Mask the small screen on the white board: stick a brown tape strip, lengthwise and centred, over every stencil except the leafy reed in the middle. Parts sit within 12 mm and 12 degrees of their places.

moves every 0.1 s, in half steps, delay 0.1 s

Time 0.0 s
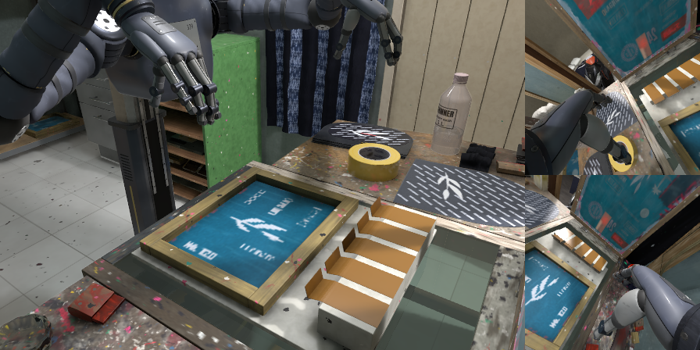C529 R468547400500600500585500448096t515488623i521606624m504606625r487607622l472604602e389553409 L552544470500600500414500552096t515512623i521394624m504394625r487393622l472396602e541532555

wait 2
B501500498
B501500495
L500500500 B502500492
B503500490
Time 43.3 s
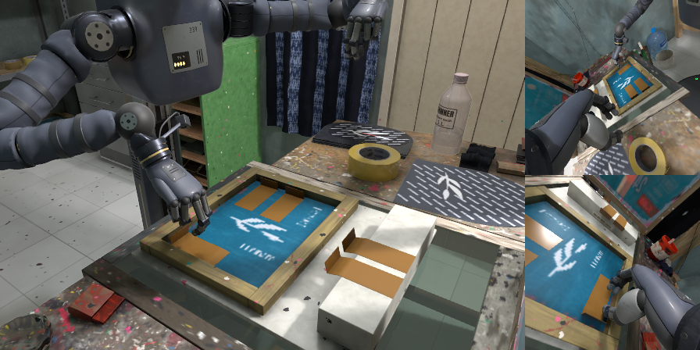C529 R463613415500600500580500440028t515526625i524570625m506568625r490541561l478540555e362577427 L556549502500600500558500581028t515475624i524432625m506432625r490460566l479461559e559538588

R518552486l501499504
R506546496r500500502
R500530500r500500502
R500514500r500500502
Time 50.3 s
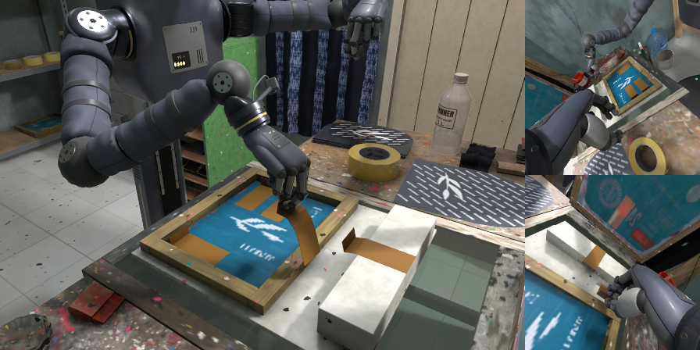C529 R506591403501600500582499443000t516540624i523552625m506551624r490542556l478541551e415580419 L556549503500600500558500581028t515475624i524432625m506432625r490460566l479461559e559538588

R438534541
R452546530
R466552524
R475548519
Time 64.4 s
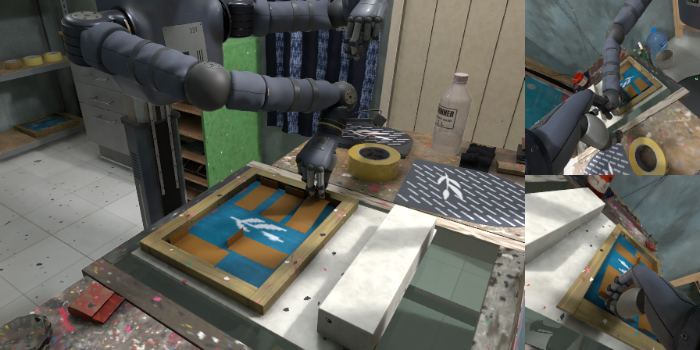C529 R531617451500600500443500418000t515538624i523552625m506552625r490543556l478542550e472552447 L556549503500600500558500581028t515475624i524432625m506432625r490460566l479461559e559538588

R495478496t500492500i500509500m500510500r500499502l500499501
R486484482t500490501i501514500m500516500r500498506l501497503
R478492467t500491500i500512500m500513500r500499504l500498504
R472504457i500507500m500506500r500497504l501498506
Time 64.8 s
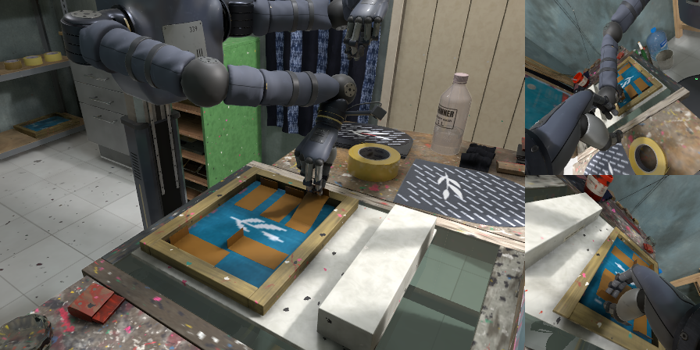C529 R529613450500600500443500418016t515531624i523562625m506562625r490542558l478541552e470550444 L556549503500600500558500581028t515475624i524432625m506432625r490460566l479461559e559537588

R472518457t500497500r500499505
R477538469l501499504
R488550483e490518493
R495546493r500500502l500500502
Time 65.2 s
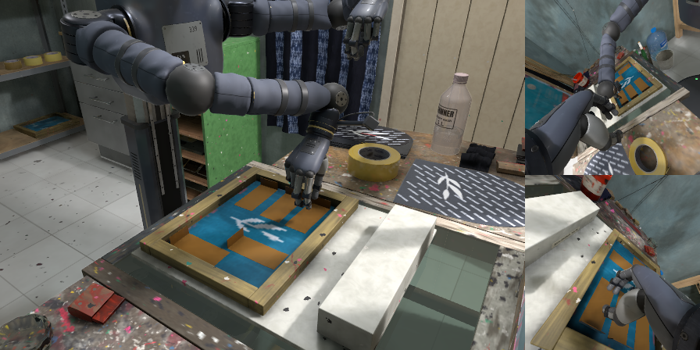C529 R523617441500600500443500418028t515526624i523569625m506569625r490540564l479539558e465552437 L556549502500600500558500581028t515475624i524432625m506432625r490460566l479461559e559537588

R499530497
R500516500r500500501
hold
hold
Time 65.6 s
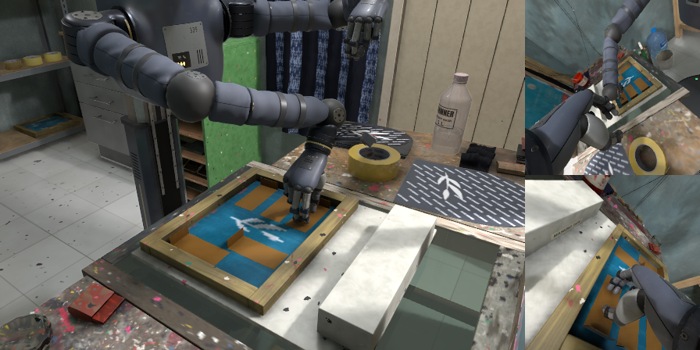C529 R523624440500600500443500418028t515526624i523569625m506569625r490540566l478539559e465555438 L556549503500600500558500581028t515475624i524432625m506432625r490460566l479461559e559538588

hold
R500490500t500495500i500504500m500504500
R498474499t500494500
R496452489500496500500t500496500
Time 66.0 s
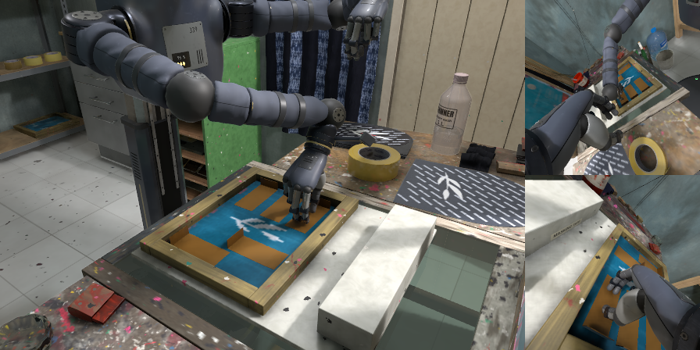C529 R523623440500600500443500418029t515525624i523569625m506569625r490540566l478539560e464555437 L556549503500600500558500581028t515475624i524432625m506432625r490460566l479461559e559538588

R494434475500490500500
R490430453500480500500
R486432433500474500500e458444449
R483434421500470500500
